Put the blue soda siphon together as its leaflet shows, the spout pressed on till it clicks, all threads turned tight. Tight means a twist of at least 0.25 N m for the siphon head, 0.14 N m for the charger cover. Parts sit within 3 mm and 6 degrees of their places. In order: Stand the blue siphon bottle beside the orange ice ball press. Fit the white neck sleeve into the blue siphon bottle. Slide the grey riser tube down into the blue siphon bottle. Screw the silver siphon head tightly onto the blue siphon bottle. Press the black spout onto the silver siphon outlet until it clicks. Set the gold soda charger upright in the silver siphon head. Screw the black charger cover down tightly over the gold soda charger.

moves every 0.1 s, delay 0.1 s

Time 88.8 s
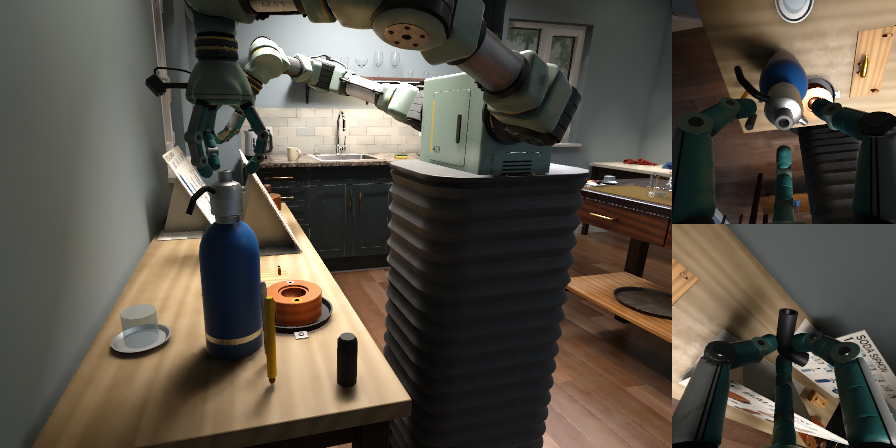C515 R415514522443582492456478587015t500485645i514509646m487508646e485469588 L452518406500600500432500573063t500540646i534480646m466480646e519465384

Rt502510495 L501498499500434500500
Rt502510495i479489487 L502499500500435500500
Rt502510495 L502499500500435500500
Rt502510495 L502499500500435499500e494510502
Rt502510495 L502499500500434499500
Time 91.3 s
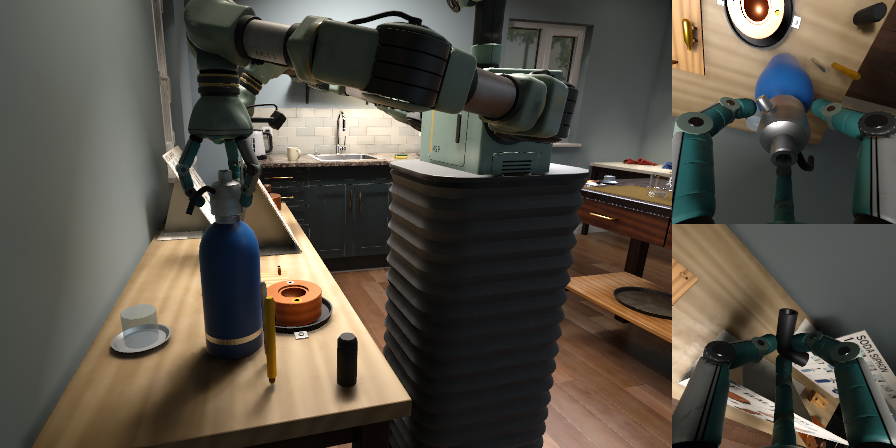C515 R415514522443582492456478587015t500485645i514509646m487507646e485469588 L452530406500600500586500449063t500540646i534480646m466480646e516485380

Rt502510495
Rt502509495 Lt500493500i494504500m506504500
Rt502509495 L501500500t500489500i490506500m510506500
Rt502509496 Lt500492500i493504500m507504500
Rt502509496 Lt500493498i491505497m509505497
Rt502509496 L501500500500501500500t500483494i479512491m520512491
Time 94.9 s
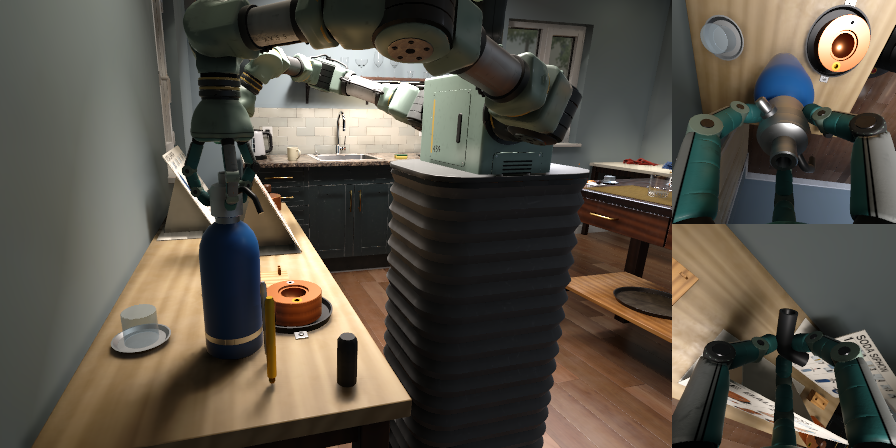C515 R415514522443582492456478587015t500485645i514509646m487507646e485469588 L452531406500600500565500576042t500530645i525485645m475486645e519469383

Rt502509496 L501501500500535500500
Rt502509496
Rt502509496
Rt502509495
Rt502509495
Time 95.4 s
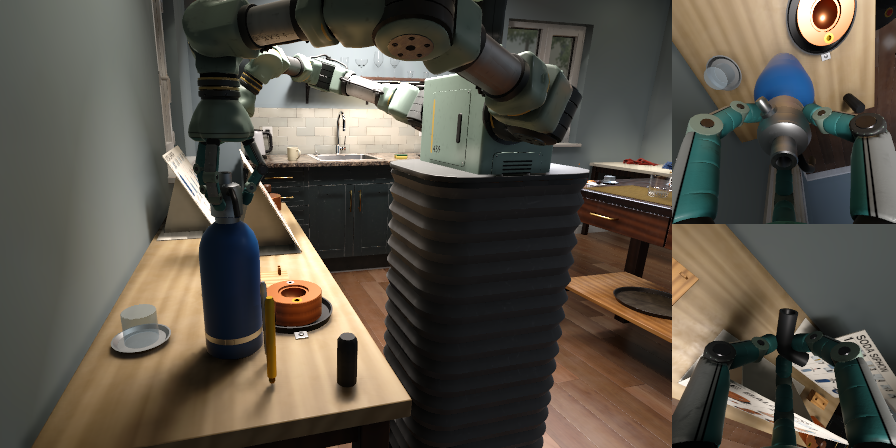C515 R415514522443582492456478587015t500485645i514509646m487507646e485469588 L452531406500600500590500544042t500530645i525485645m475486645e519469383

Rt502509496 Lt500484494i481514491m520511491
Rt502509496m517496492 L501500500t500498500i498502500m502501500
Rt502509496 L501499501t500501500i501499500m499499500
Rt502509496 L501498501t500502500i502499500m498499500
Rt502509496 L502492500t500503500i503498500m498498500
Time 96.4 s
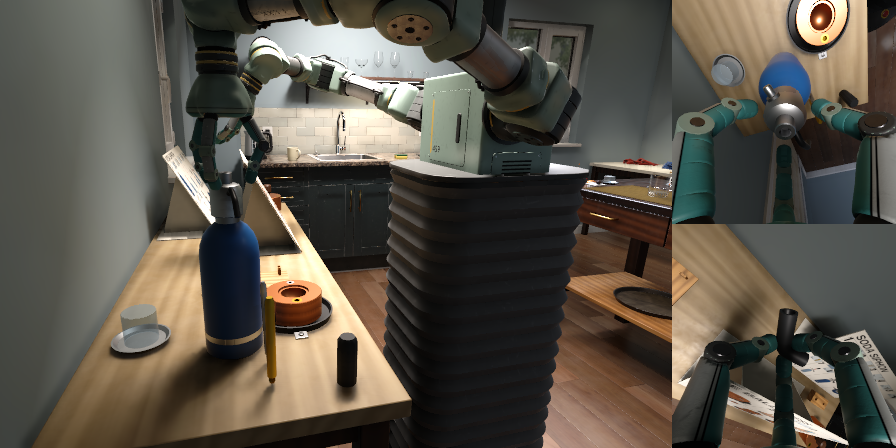C515 R415514523443582492456478587015t500485645i514509646m487508646e485469588 L451521406500600500590500544062t500539646i533481646m466481646e520464385

Rt502509496 L502494500500448500500e496505502
Rt502509496 L501499500500437500500t500501500
Rt502509496 L501500499500434500500
Rt502509496 L502499499500434500500
Rt502509496 L502498500500434500500
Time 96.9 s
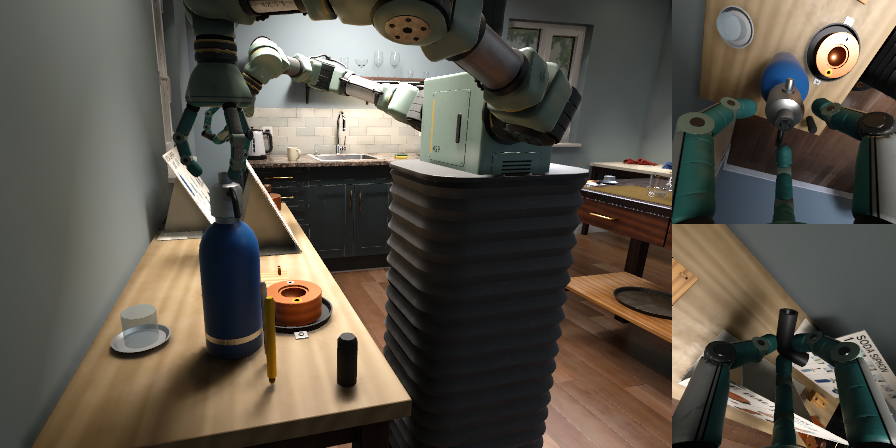C515 R415515522443582492456478587015t500485646i514509646m487508646e485469588 L451519406500600500530500595063t500540647i534480647m466480647e519463385

Rt502509495 L502498500500434500500
Rt502509495 L502499500500434500500
Rt502509496 L502499500500434500500
Rt502509496 L502499500500434500500
Rt502509496 L502499500500434500500
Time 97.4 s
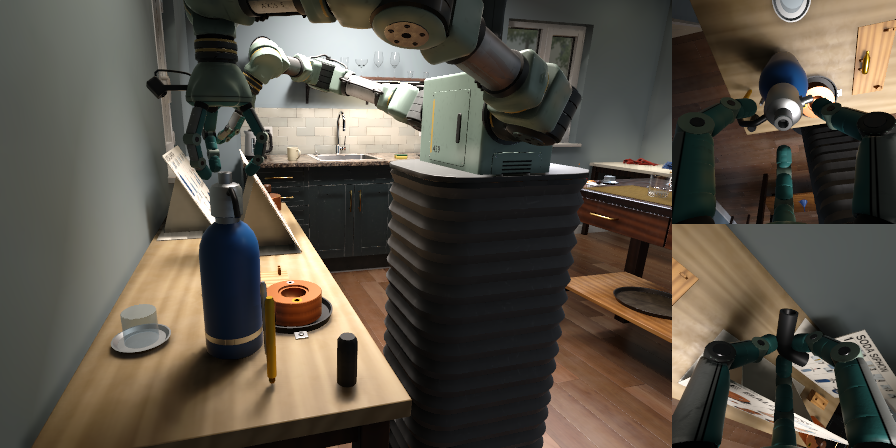C515 R415514523443582492456478587015t500485645i514509646m487508646e485469588 L451519406500600500435500576063t500540647i534480647m466480647e519465385

Rt502509496 L502499500500434500500
Rt502509496 L502499500500435500500
Rt502509496 L502498500500435500500
Rt502509496 L502499499500434500500e495510501
Rt502509496 L502499499500434500500
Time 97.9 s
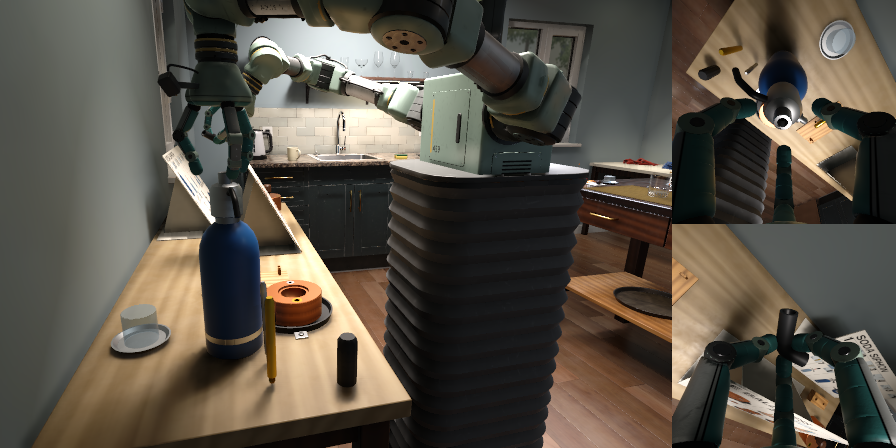C515 R415514522443582492456478587015t500485646i514509646m487508646e485469588 L451519406500600500401500486063t500540647i534480647m466480647e519466384

Rt502509496 L501500500500434500500
Rt502509496 L501499500500434500500
Rt502509496 L502499501500434499500
Rt502509496 L502499500500434499500
Rt502509495 L502499500500434500500
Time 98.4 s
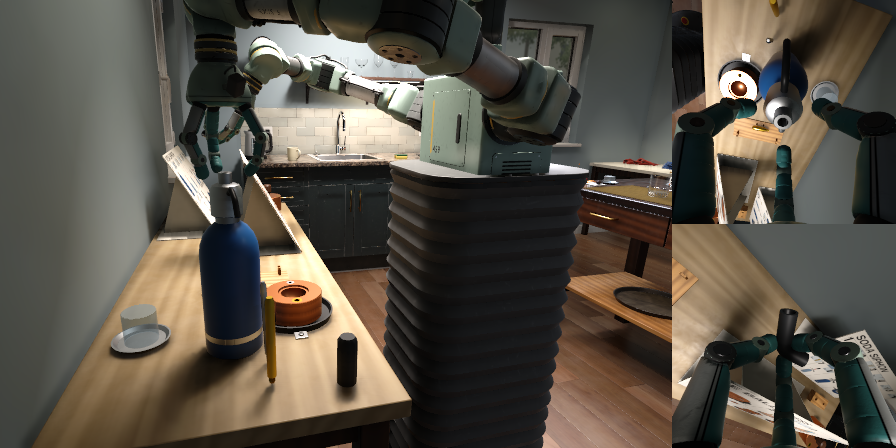C515 R415514522443582492456478587015t500485646i514509646m487508646e485469588 L451519406500600500459500409063t500540647i534480647m466480647e518470383

Rt502509495 L502499500500434500500
Rt502509496 L502499500500434500500
Rt502509496 L502499500500434500500
Rt502509496 L502499500500434500500e494512502
Rt502509496 L502501500500444500500
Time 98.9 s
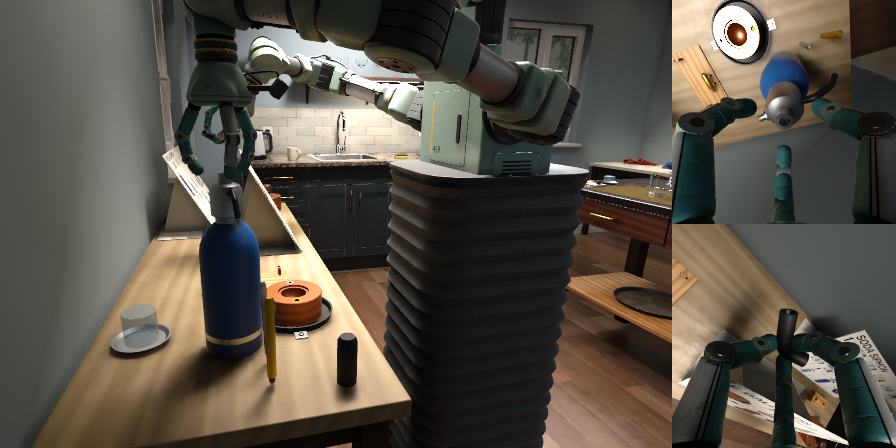C515 R415514522443582492456478587015t500485645i514509646m487508646e485469588 L451519406500600500556500417063t500540647i534480647m466480647e517473383

Rt502509496 L502504500500466500500
Rt502509496 L502511499500486500500
Rt502509496 L502521500
Rt502509496 L502528500
Rt502509496 L502528500
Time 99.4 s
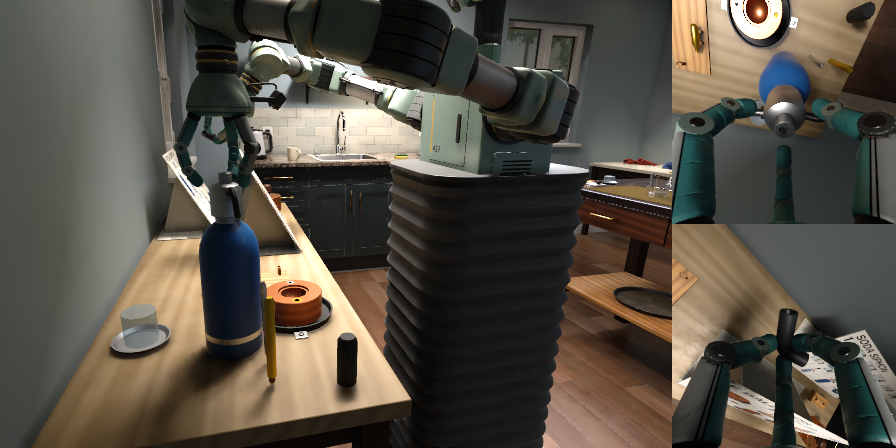C515 R415514523443582492456478587015t500485646i514509646m487508646e485469588 L451524406500600500584500446063t500540647i534480647m466480647e517478382

Rt502509496 L501520499
Rt502509495
Rt502509495
Rt502509496
Rt502509496
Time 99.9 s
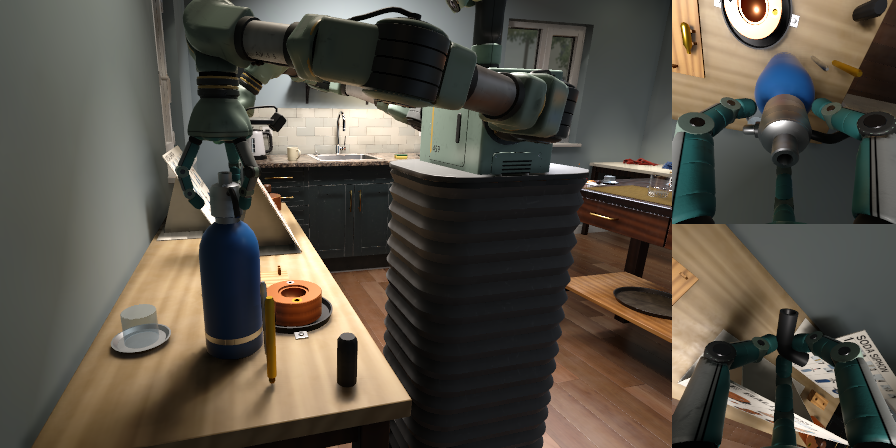C515 R415514522443582492456478587015t500485645i514509646m487508646e485469588 L451531406500600500584500446063t500540647i534480647m466480647e517484380

Rt502509496
Rt502509496 L502499500t500492500i493504500m507504500
Rt502509496 Lt500494499i497502499m504502499
Rt502509496 L502500500t500487496i485509495m515509495
Rt502509496 L502500500500501500500t500495500i496503500m504503500
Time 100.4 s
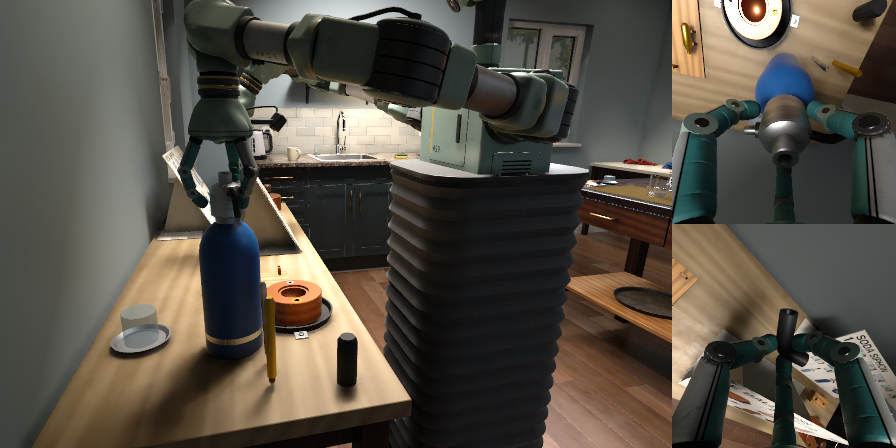C515 R415514522443582492456478587015t500485646i514509646m487508646e485469588 L451531406500600500584500446052t500534646i530483646m470483646e517484380

Rt502509496 Lt500502501i498501501m499499501
Rt502509496 Lt500492498i490506497m511506497
Rt502509495 Lt500479492i475514488m526515487
Rt502509495 L502500499t500470485i466520477m536521477
Rt502509496 L502500499500510500500t500472486i467519478m534520478
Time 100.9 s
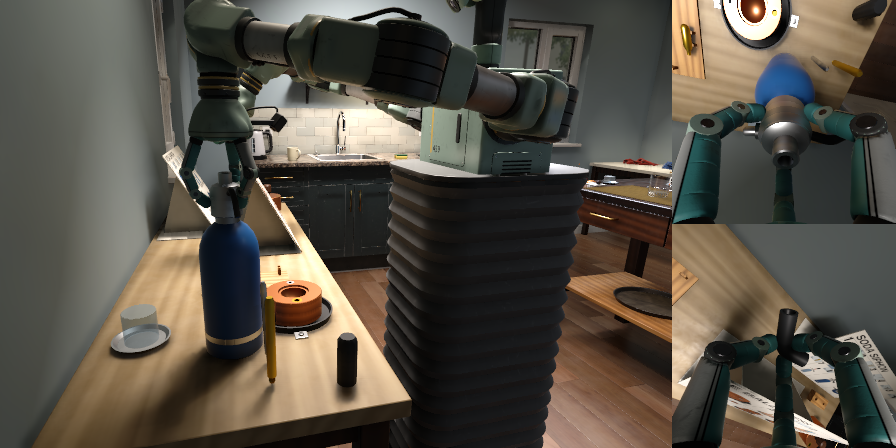C515 R415514522443582492456478587015t500485645i514509646m487508646e485469588 L451531406500600500584500445043t500531646i525486645m475485646e517484380

Rt502509496 L502500499500531500500i467519479
Rt502509496 L502500500500552500500t500473487
Rt502509496i479489487 L501500500500563500500
Rt502509496 L501501499500566500500
Rt502509496 L501501499500566500500
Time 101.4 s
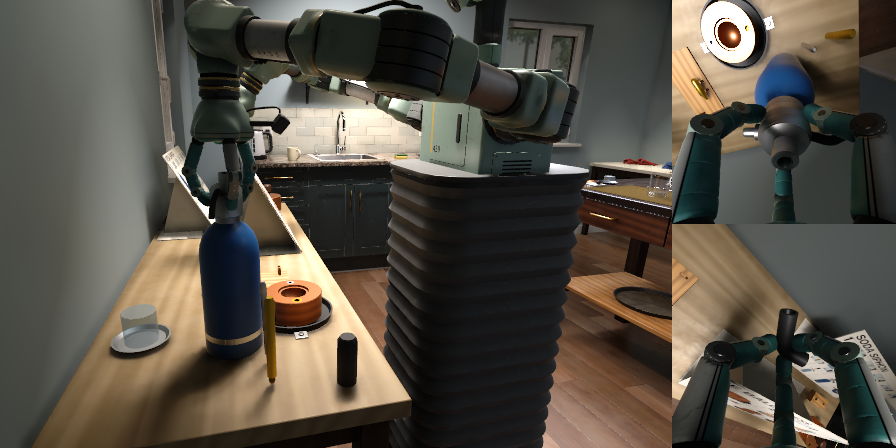C515 R415514523443582492456478587015t500485646i514509646m487508646e485469588 L452531406500600500538500407042t500530645i524485645m475485645e517482380

Rt502509496 L501502500500567500500
Rt502509495 L501502500500566500500
Rt502509495 L501502500500566500500
Rt502509496 L501502500501566500500
Rt502509496 L501502500500567500500
